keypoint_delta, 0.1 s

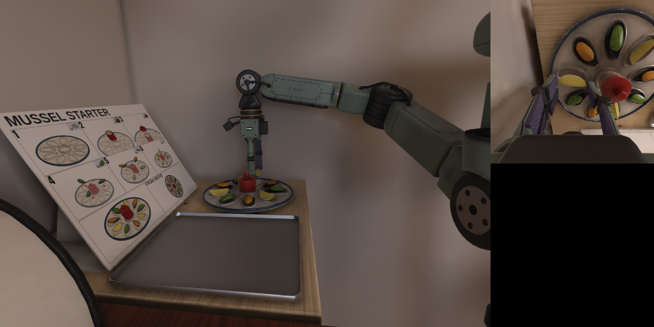R 15 208 794, 0 100 0, -19 0 -98, 51. Base. Camera 270, -1 24 97, 100 5 0

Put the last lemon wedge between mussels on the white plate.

R499509499499501496501501505 B500500500
